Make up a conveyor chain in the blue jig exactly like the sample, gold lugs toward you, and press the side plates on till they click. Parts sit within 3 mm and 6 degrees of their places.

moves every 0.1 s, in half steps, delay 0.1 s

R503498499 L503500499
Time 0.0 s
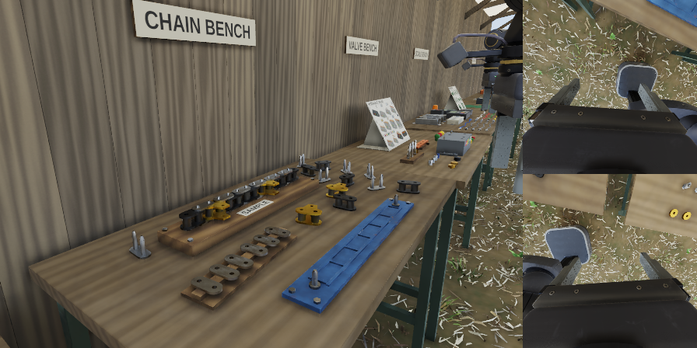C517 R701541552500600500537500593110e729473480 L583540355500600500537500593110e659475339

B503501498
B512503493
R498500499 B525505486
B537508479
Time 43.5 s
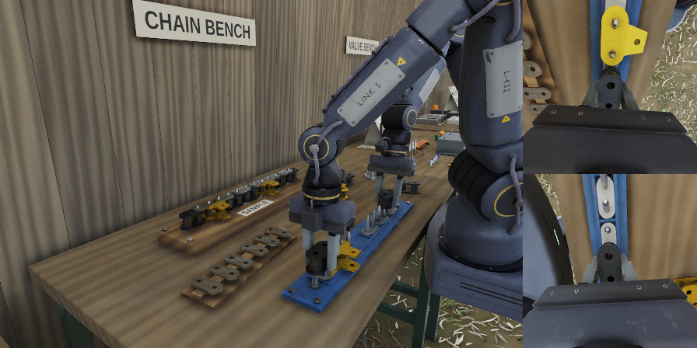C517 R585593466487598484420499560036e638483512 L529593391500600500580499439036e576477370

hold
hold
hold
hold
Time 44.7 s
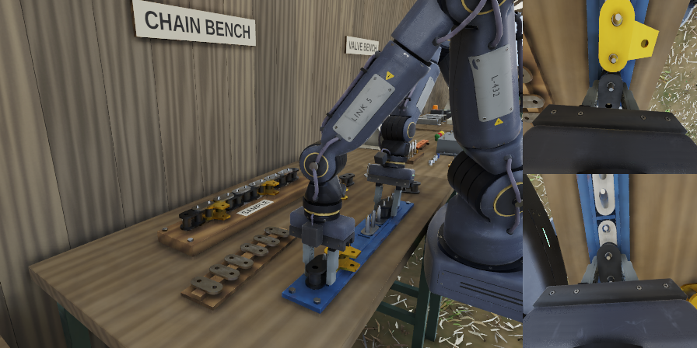C517 R585600467487598484420499560036e632486512 L528601391500600499580500439036e570479370

hold
L502498501500500500500
L502498501
R503494499 L502492501
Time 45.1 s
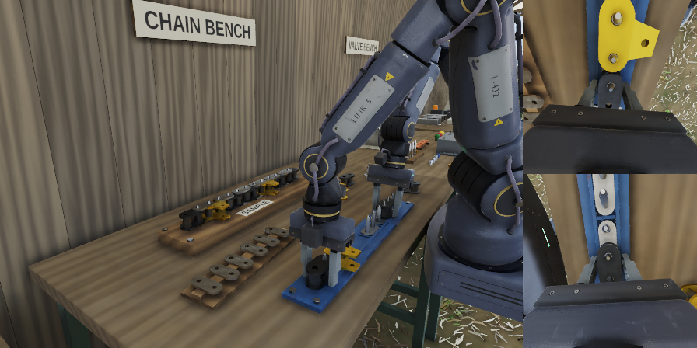C517 R585601467487598484420499560045e632486512 L528601391500600500580500439045e570479370

R503466499 L503464499
R502434501 L502430501
R505408504499502502500 L505404509500498500500
R502402514499502502508 L508398526500492500536
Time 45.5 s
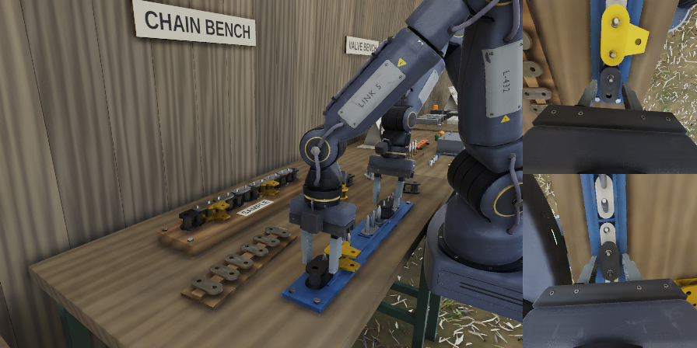C517 R585594467487598484420499560045e637484513 L528594391500600500580500439045e576477370

R494434554500506500500 L520434563500482500500
R485472594499510502500 L529476602500474500500
R480496616499512502500 L536500621501466498500
R481498618499512502500 L538500622501462498500
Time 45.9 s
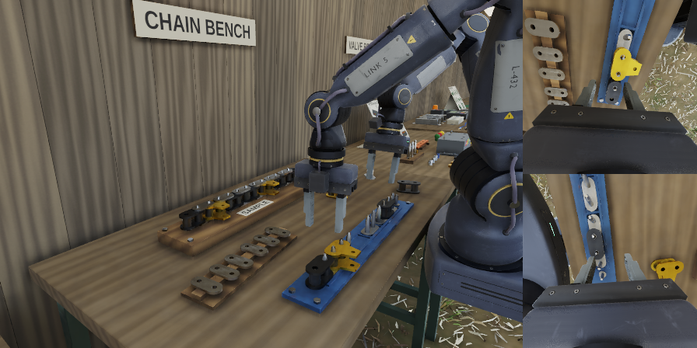C517 R583580480485598484423498564053e652480515 L533580407500600499588500452058e584474370

R481498618498514504500 L538498622500458500500
R482500615498516504500 L537498619500456500500
R481500616498518504500 L536500621502452501500
R481498618500518504500 L536500621502450501500
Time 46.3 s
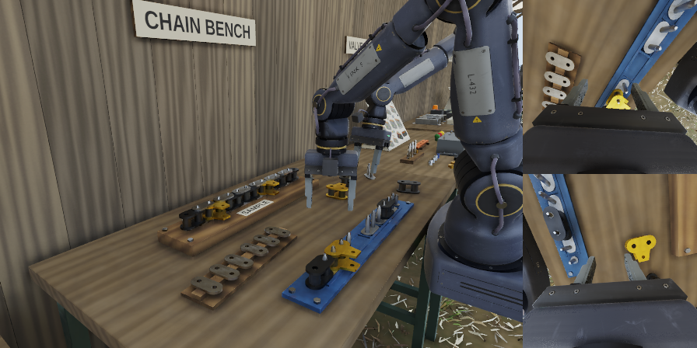C517 R579580505481597485431498572053e657483520 L540580433500600499598500481081e573476375

R481498618499518506500 L536500621502448501500
R481498616498518505500 L536498621501448498500
R481498618498518504500 L537498624501448498500e457524593
R480498614498518504500 L536500621502450501500e470526594
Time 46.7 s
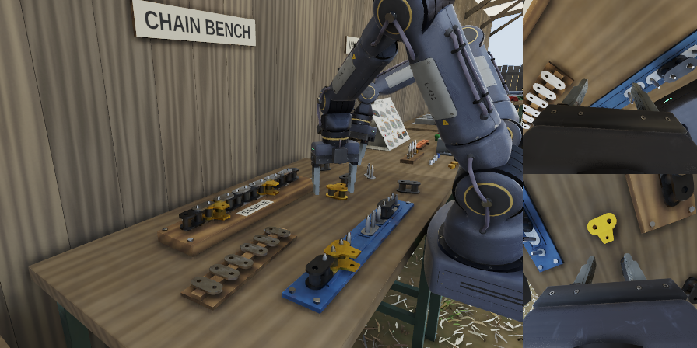C517 R574579531476596486441497580053e658488526 L548580459501600499598500518081e561480391

R481498616498518505500 L537500619502450501500
R481498616498518505500 L537498619502450501500
R480498614498518505500e481548542 L535498618500454500500
R480498614498518505500 L533500617500456500500
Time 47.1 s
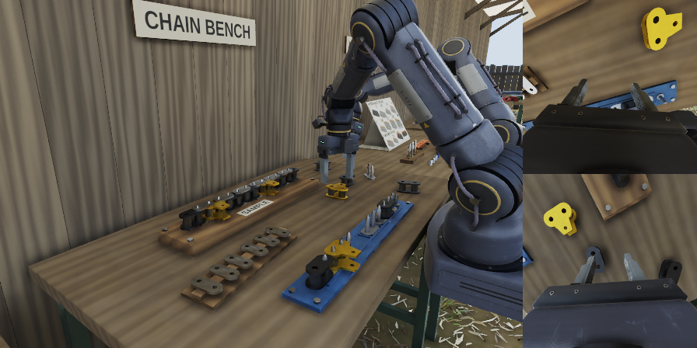C517 R571579553472595487450497587053e655495534 L555580482500600499588500548081e558485412

R480498614498516505500 L532506615502460501500
R480498614498514504500 L534514607502464501500
R481506607497514503500 L527530586502470501500
R482514601498512504500 L519544565503476499500
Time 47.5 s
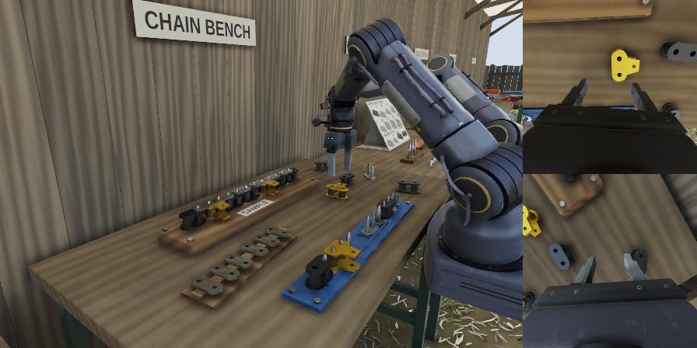C517 R566579578467594488461498592053e649507542 L562582507500600499570501572081e562493434

R485530583498510504500 L510550537503484499500
R489540559499508502500 L504544515502488501500
R493544532499506502500 L501524503
R496538514501506503500 L503508497
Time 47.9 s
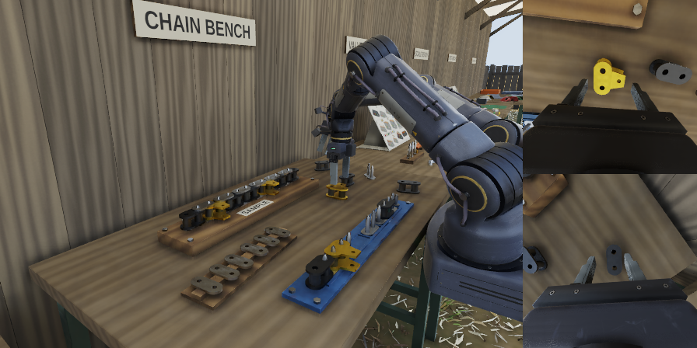C517 R563587597465593488468500595053e640522548 L564592517500600499558500581081e564500445

R500522504
hold
L499498497
L499498497
hold
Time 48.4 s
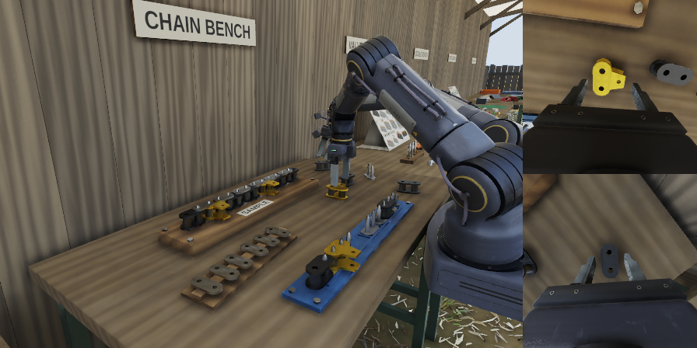C517 R563591598464592489470500595053e639526549 L565593517500600500559500581081e564500445

hold
R501496494 L500498496
R499496493 L498498495
hold
hold
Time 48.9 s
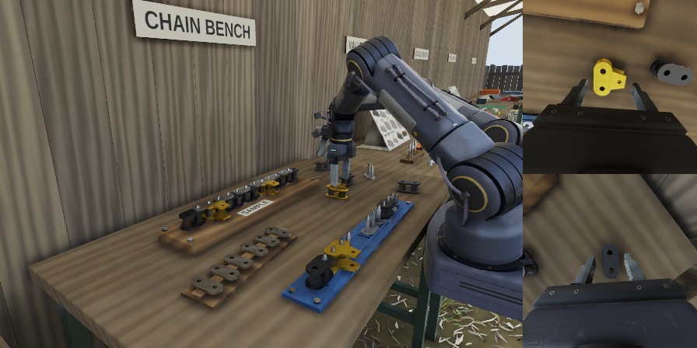C517 R563591598464592489470500595053e639526549 L564593516500600500559500581081e564500445

hold
R502514496 L501514498
R502532496501498498500 L499532497
R503544499 L498542499
R501542498 L498540499
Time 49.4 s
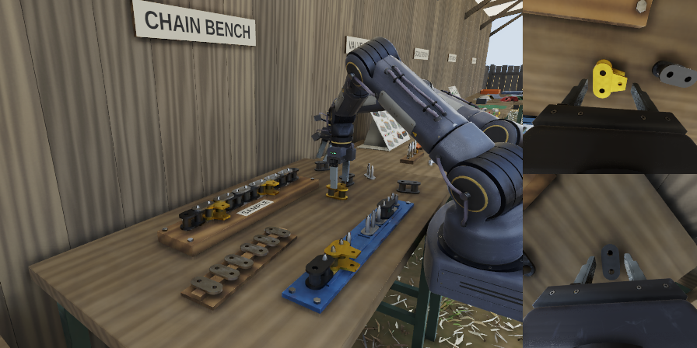C517 R563595598464593489470500595053e639527549 L564596516500600500559500581081e564502446

R502534496 L499532497
R502524496500500500460 L500524496500500500460
R502512496500500500460 L501514498500500500460
R501506498500500500460 L501506498500500500460
